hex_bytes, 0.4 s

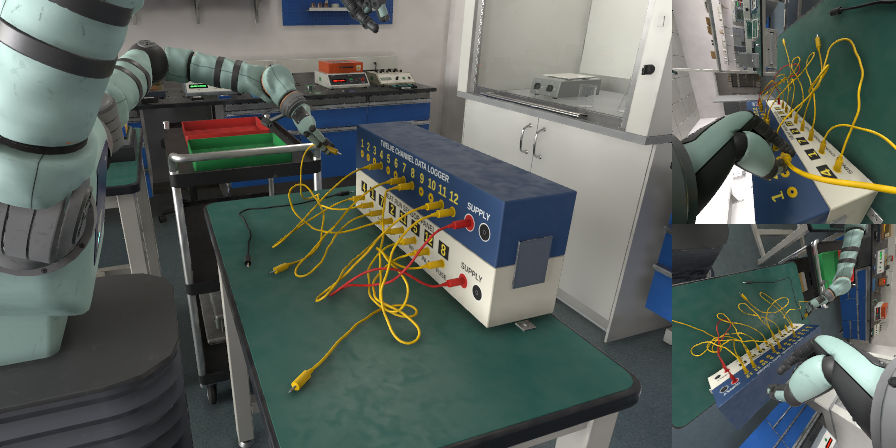R 53 6 694, 56 80 -21, -31 43 85, 9, tips 13 24 104, 13 54 105, 5 37 63. L -23 289 1107, 63 77 9, -20 5 98, 0, tips -2 -34 101, 14 -42 104, 5 -38 53. Base. Camera 458, 0 39 92, 100 1 0

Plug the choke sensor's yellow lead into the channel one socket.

800800800800800800E428008008008008008008008008007547FC9197117EF6C4FFF7F582480B7F17DA814800800800800800800
